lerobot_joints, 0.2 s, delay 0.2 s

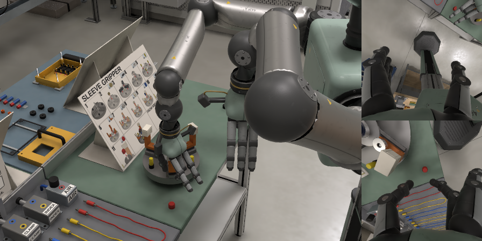R joints 95 24 -114 102 -68 0 28, 490 -101 134, -1 0 -100, -75 66 1, 34, tips 0 -27 145, 23 98 133, 0 25 147, -23 101 131. L joints 134 38 -87 140 -80 45 -73, 311 131 439, 0 0 -100, 0 -100 0, 126, tips 0 76 145, 23 -74 147, 0 -74 147, -23 -74 147. Torso joints 872. Base. Camera 386 990 1119, 5 -81 -59, -100 -6 -1
{"right_j1.pos": 94.9, "right_j2.pos": 23.6, "right_j3.pos": -113.7, "right_j4.pos": 101.7, "right_j5.pos": -67.7, "right_j6.pos": 0.4, "right_j7.pos": 28.4, "right_grip.pos": 27, "right_thumb_x.pos": 0.0, "right_thumb_y.pos": -26.9, "right_thumb_z.pos": 144.7, "right_index_x.pos": 23.0, "right_index_y.pos": 97.9, "right_index_z.pos": 133.3, "right_middle_x.pos": 0.0, "right_middle_y.pos": 24.9, "right_middle_z.pos": 146.9, "right_ring_x.pos": -23.0, "right_ring_y.pos": 101.0, "right_ring_z.pos": 130.7, "left_j1.pos": 133.7, "left_j2.pos": 38.3, "left_j3.pos": -87.1, "left_j4.pos": 140.2, "left_j5.pos": -80.3, "left_j6.pos": 44.6, "left_j7.pos": -73.2, "left_grip.pos": 100, "left_thumb_x.pos": 0.0, "left_thumb_y.pos": 75.7, "left_thumb_z.pos": 144.9, "left_index_x.pos": 23.0, "left_index_y.pos": -74.1, "left_index_z.pos": 146.5, "left_middle_x.pos": 0.0, "left_middle_y.pos": -74.1, "left_middle_z.pos": 146.5, "left_ring_x.pos": -23.0, "left_ring_y.pos": -74.1, "left_ring_z.pos": 146.5, "t1.pos": 872.2, "forward.pos": 0.0, "left.pos": 0.0, "turn_left.pos": 0.0}

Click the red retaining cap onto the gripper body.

{"right_j1.pos": 87.3, "right_j2.pos": 18.5, "right_j3.pos": -117.6, "right_j4.pos": 94.2, "right_j5.pos": -61.6, "right_j6.pos": -4.7, "right_j7.pos": 25.9, "right_grip.pos": 28, "right_thumb_x.pos": 0.0, "right_thumb_y.pos": -26.1, "right_thumb_z.pos": 144.4, "right_index_x.pos": 23.0, "right_index_y.pos": 102.0, "right_index_z.pos": 129.2, "right_middle_x.pos": 0.0, "right_middle_y.pos": 25.5, "right_middle_z.pos": 147.2, "right_ring_x.pos": -23.0, "right_ring_y.pos": 102.6, "right_ring_z.pos": 129.2, "left_j1.pos": 133.6, "left_j2.pos": 38.3, "left_j3.pos": -87.1, "left_j4.pos": 140.3, "left_j5.pos": -80.3, "left_j6.pos": 44.5, "left_j7.pos": -73.1, "left_grip.pos": 100, "left_thumb_x.pos": 0.0, "left_thumb_y.pos": 75.8, "left_thumb_z.pos": 144.9, "left_index_x.pos": 23.0, "left_index_y.pos": -74.1, "left_index_z.pos": 146.5, "left_middle_x.pos": 0.0, "left_middle_y.pos": -74.1, "left_middle_z.pos": 146.5, "left_ring_x.pos": -23.0, "left_ring_y.pos": -74.1, "left_ring_z.pos": 146.5, "t1.pos": 872.9, "forward.pos": 0.1, "left.pos": 0.0, "turn_left.pos": 0.0}
